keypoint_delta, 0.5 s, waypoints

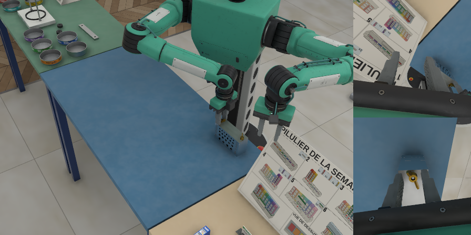R 193 1094 1184, 1 100 0, 71 0 70, 29. L 298 890 896, 0 100 0, -90 -1 44, 41. Camera 1187, 1 68 74, 100 -1 0

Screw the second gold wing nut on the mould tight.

R501500500517500521482500478 L500500500
